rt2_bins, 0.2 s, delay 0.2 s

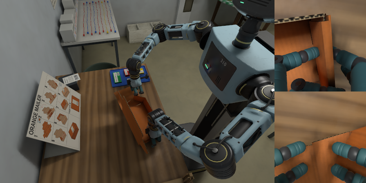R 456 -183 92, -4 16 -99, -17 97 17, 33, tips 18 -27 111, 19 23 108, -19 23 108, -19 -26 111. L 419 116 43, 0 1 -100, -16 99 1, 2, tips 19 10 128, 19 -8 120, -19 22 82, -19 44 131. Base. Camera 581 470 897, -13 -63 -76, -98 19 0

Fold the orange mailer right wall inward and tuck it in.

0 128 128 128 128 127 128 178 128 128 128 128 127 128 128 128 128 128 128 128 128 128 128 128 128 128 255 128 128 128 128 128 128 128 125 130 128 128 128 128 128 128
